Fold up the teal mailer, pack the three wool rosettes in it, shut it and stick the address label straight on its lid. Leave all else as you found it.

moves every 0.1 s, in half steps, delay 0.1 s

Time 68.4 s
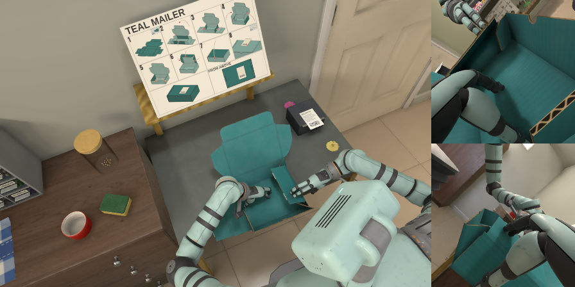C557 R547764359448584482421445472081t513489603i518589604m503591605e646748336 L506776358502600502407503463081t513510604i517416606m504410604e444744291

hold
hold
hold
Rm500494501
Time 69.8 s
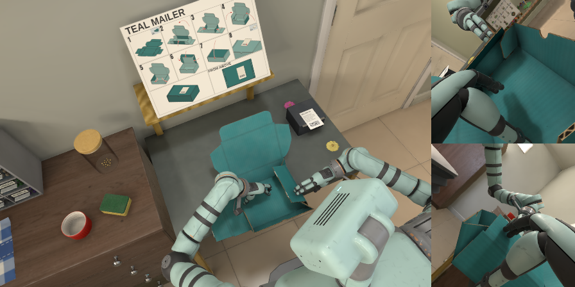C557 R550763360446582480423443472081t513489603i518589604m504587606e648747334 L506764358501600501407502463081t512510603i517413605m504410605e439736296

Rm500498500 L498452496490486481500e493494496
L497468497485474465500
Rm500499500 L496476499480462453500
R500500497 L494480497476458446500
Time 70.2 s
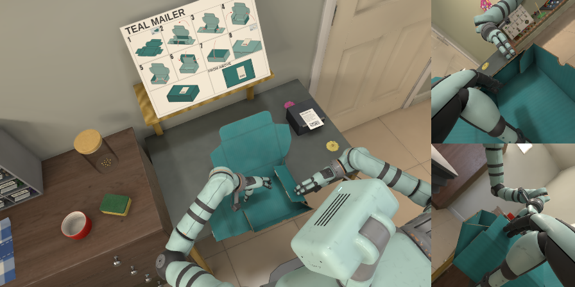C557 R550763360446582480423443472081t513489603i518589604m504588606e648747334 L506754357521598494416515448081t512511603i517411604m504410605e437737291

L494488495476456443500
L490494494477456445500
Rm500499500 L485496492477458447500
L481498488479460449500
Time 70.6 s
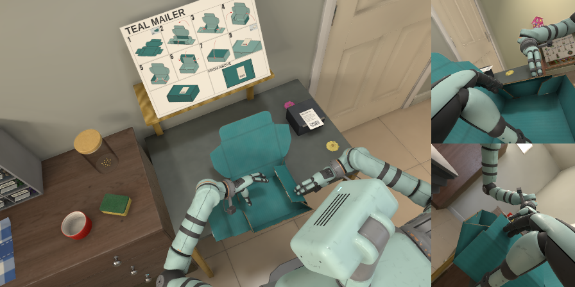C557 R550764360446582480423443472081t513489603i518589604m504589605e648747334 L505751356562578492448532421081t512511603i517411604m504410605e438747277

L475502486479460449500e527548422
L475504483479458449500
L479506481479458449500
L483512480479458446500
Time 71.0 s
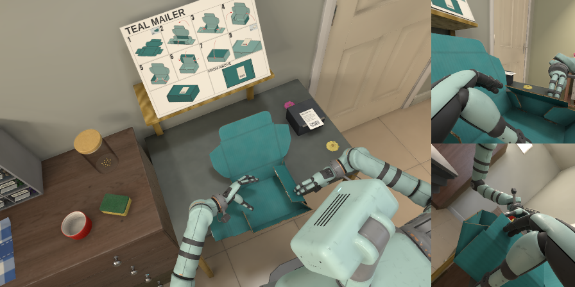C557 R550764360446582480423443472081t513489603i518589604m504590605e648747334 L501750354588548505489530405081t512511603i517411604m504410605e444756259

L489516477477458445500
L493518478477460450500
Rm499497501 L496514480482468460500
L498508487490480475500
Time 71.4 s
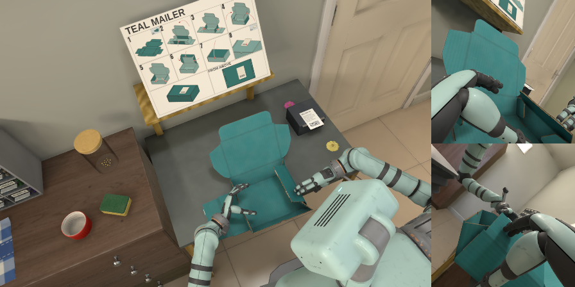C557 R550764360446582480423443472081t513489603i518589604m503590605e648747334 L499753350595514529528510404081t512511603i517411604m504411605e456763242

L500504494497492489500
Rm500497501
hold
hold
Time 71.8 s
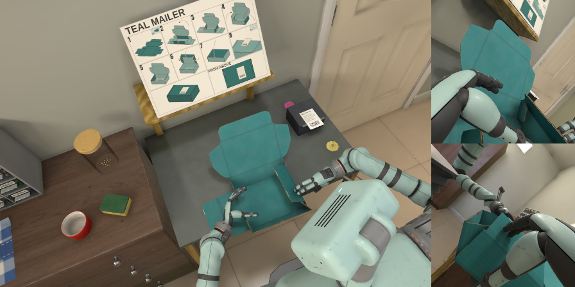C557 R550764360446582480423443472081t513489603i518589604m503589606e648747334 L498754349594507535534505406081t512511603i517411604m504411605e458763240

L501496499
Rm500502499
hold
hold
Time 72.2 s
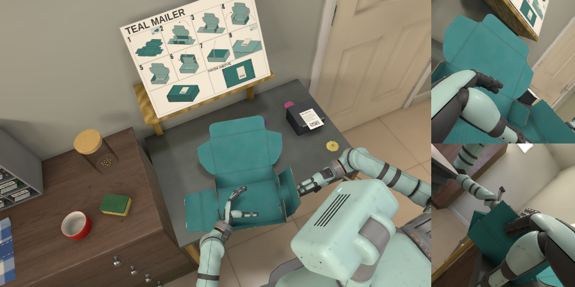C557 R550764360446582480423443472081t513489603i518589604m503588606e648747334 L499754349594507534534505406081t512511603i517411604m504411605e458763240

hold
hold
hold
L503494500505512515500
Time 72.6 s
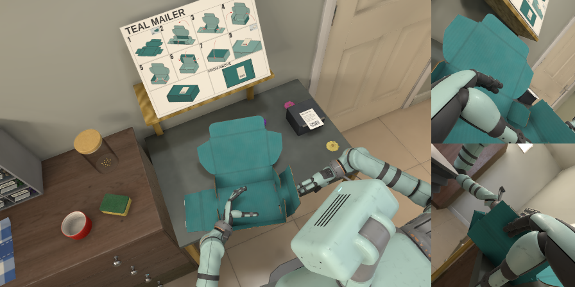C557 R550764360446582480423443472081t513489603i518589604m503589605e648747334 L499754349594507534534505406081t512511603i517411604m504411605e458763240

L506490505512524532500
L509488508517534544500e455482556
L512488508520540553500e450474568
L515488508523542555500
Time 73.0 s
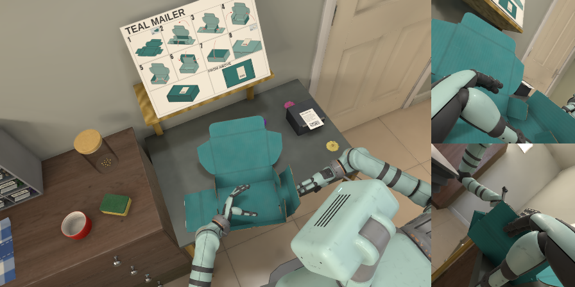C557 R550764360446582480423443472081t513489603i518589604m503589605e648747334 L500753350594530517511520403081t512511603i517411604m504411605e448759252

L517488508521542554500
R508496500 L517490505520542556500
R520496502 L519492503522542557500
R526494504 L521494503522544557500
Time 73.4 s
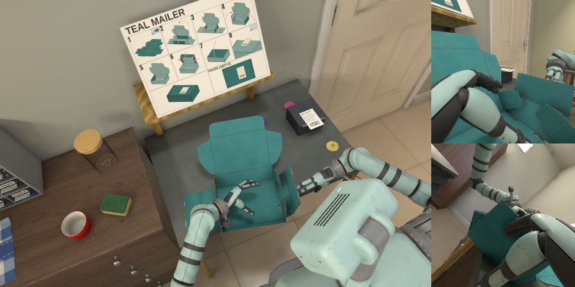C557 R551764360446582480423443472081t513489603i518589604m503589605e650746334 L503753351575566497468532411081t512511603i517411604m504411605e438749268

R527494506 L523498502522544557500
R527494508 L521500500522542557500
R528490511501498499500 L521500497523542555500
R532486515503498494500 L522504496521542554500
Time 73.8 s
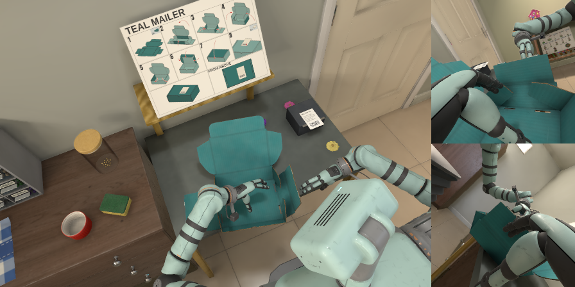C557 R557763362447582480423443472081t513489603i518589604m503589605e653744333 L507754352537593492429522433081t512511603i517411604m504411605e435739285

R538484518502498491500 L524508494518538549500e516470566
R539480522504498490500 L521510495513528536500
R539480522505496488500 L515514498510518525500
R534482519505496488500 L511526497505510512500
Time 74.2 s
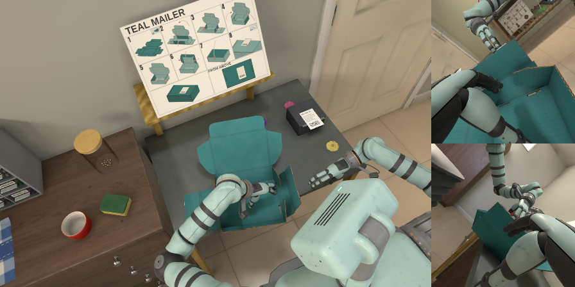C557 R566760367453586482420449469081t513489603i518589604m503589605e657736335 L511757352503600499410502456081t512511603i517411604m504411605e438734296

R526484515504498490500 L507540498
R515488508 L504556498
R506494503 L505560497
R501496499501500499500 L507548498
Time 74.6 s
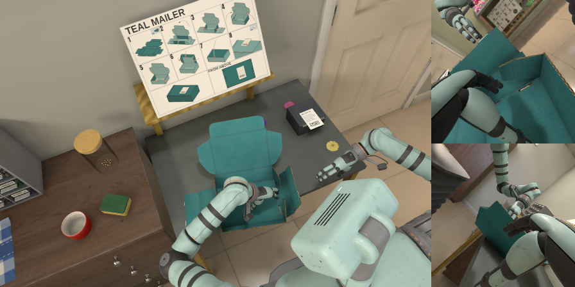C557 R571757371458589483417454467081t513489603i518589604m503589605e659733337 L512768352500600500409499458081t512511603i517411604m504411605e441741293

L508530500
L514514505e520518505
R499498499 L525504511
L532500518
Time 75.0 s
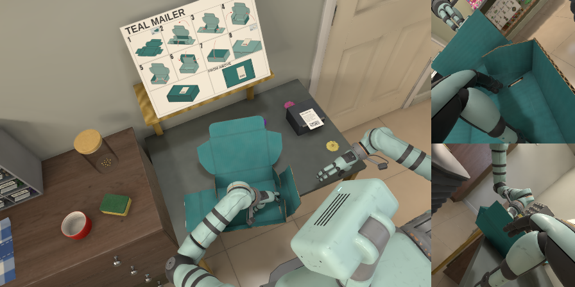C557 R571757371458589483417455467081t513489603i518589604m503589605e659732337 L515774353500600500409500458081t512511603i517411604m504411605e445744294

L541498520
L544498523
L544496523
L541496520
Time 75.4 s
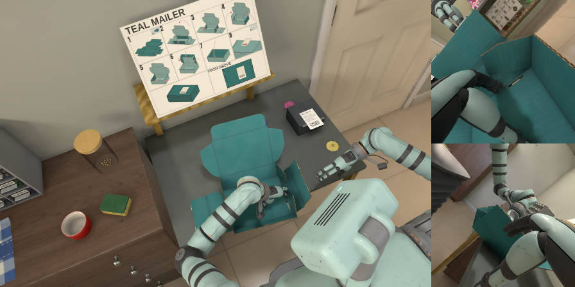C557 R571757371458589483417455467081t513489603i518589604m503589605e659732337 L524774358500600499409499458081t512511603i517411604m504411605e453745301

L537496519
L528498514
L517498508
R500496497
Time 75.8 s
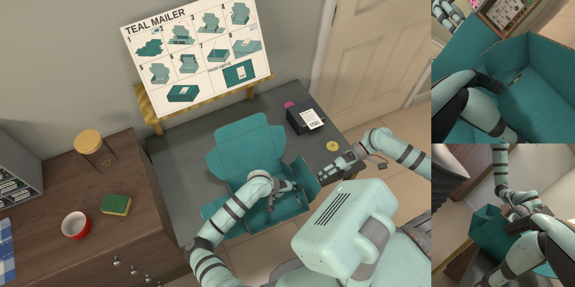C557 R571757371458589483417455467081t513489603i518589604m503589605e659732337 L532775362500600499409499458081t512511603i517411604m504411605e458744306

L501498499
hold
hold
Li501500500
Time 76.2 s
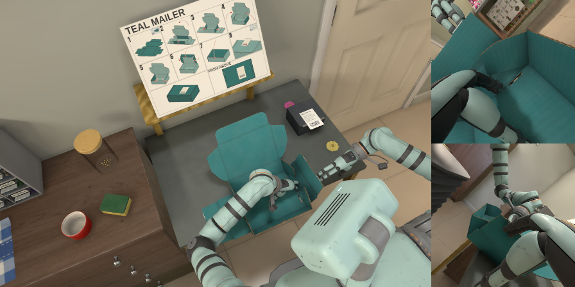C557 R572757371458589483417455467081t513489603i518589604m503589605e659732337 L532775363500600500409500458081t512511603i518411604m504411605e458744306

hold
L497496497
R498496496
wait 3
L481492494
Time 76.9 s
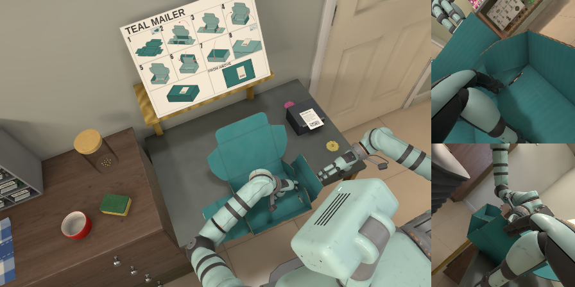C557 R571757370458589483417455467081t513489603i518589604m503589605e659732337 L532775363500600500409500458081t512511603i518411604m504411605e458744306

L460488491
L443486489e465496477
L431488487
L427492486
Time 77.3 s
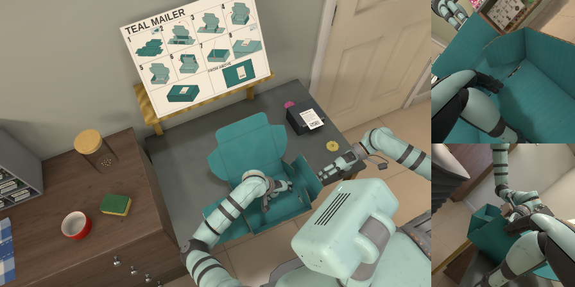C557 R571757370458589483417455467081t513489603i518589604m503589605e659732337 L522773361500600500409500458081t512511603i518411604m504411605e450743301

L428496484501502499500
R500498494 L434500484
R500498494499500501500 L445504486500502497500
R501498493 L468512490
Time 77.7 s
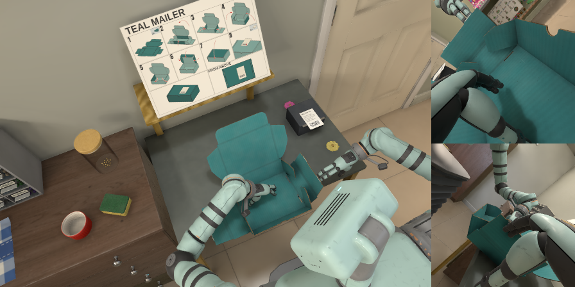C557 R571757370458589483417455467081t513489603i518589604m503589605e659733337 L507773358501600501409501459081t512511603i518411604m504411605e441742292

R500500492499500504500 L490520496
R497498492 L499520499
R490496491497500506500 L501516499
R469490486496498510500 L500514497
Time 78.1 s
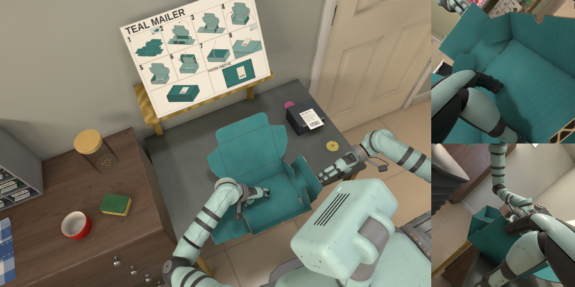C557 R571757369455588482419452468081t513489603i518589604m503589605e659734335 L505776357503600501409503459081t512511603i518411604m504410605e441743290

R451486480495500512500
R445492478495500512500
R445498478496500513500m501500500 Lt501499501
R452500481495500512500 Lt502498501
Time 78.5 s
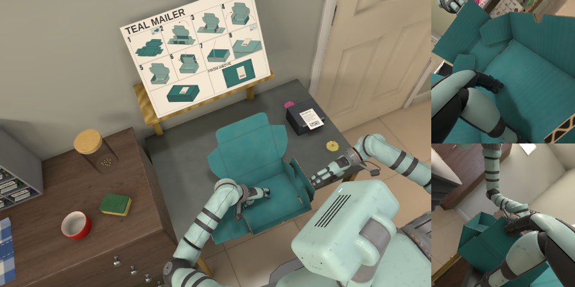C557 R560756364448583479423444469081t513489603i518589604m503589605e653741336 L505776357503600502409503459081t512512603i518411604m503411604e441743290

R462500485496500510500
R480500490m500501500 Lm500499502
hold
R499496499m500502500
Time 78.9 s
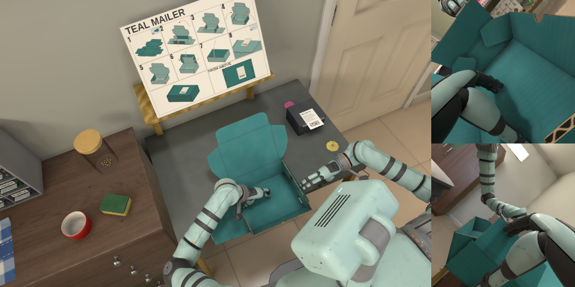C557 R554756361443579477427439470081t513489603i518589604m504589605e650744336 L505776357503600502409503459081t512511603i518411604m504410605e441743290

hold
R500498500
hold
hold
R501500501
